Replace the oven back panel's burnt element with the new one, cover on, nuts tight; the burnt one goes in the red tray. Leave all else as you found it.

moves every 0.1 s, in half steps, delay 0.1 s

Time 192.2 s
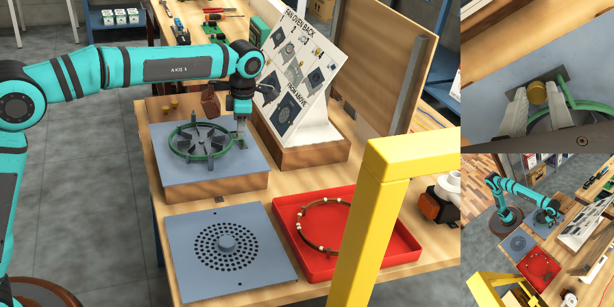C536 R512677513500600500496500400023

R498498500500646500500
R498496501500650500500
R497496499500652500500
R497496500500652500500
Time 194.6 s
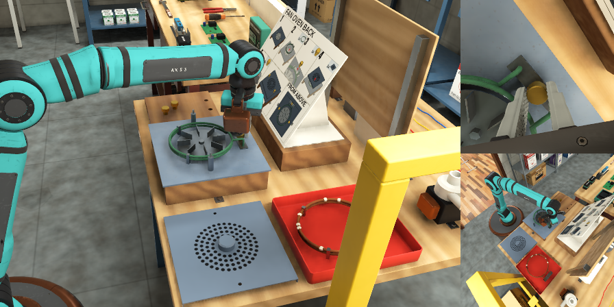C536 R512677514500600500596500473024

R497496499500564500500
hold
hold
hold
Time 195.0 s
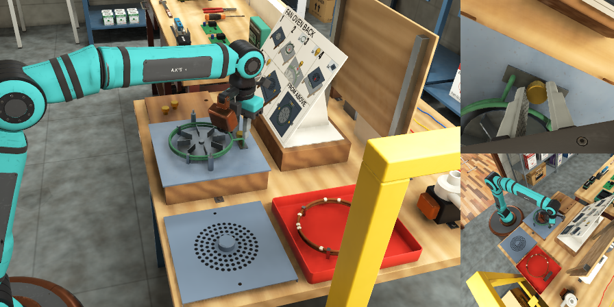C536 R512677513500600500580500440024

hold
R497496500500502500515
R497496500500502500505
hold
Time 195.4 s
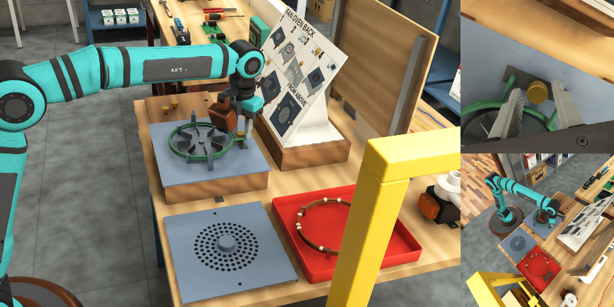C536 R512677513500600500580500440038

hold
R496482498500496500500
R498452494500490497500
R495420474501470492505
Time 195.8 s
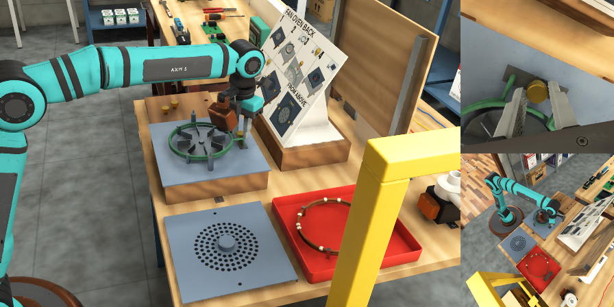C536 R512676513500600500580500440028

R492396446503442483500
R486402410500418476504
R483424378499402470500
R479452359495398467504
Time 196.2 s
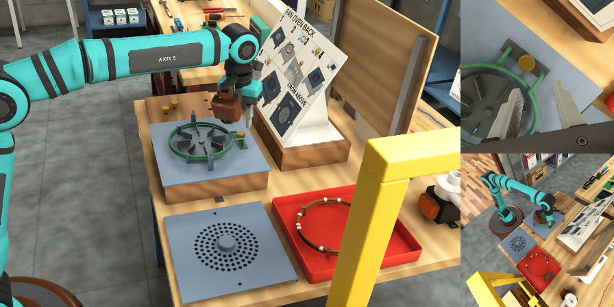C536 R511662504508600502594493467037

R479472348490396465500
R478482343486398466503
R477488342481398466500
R474494342476400472504
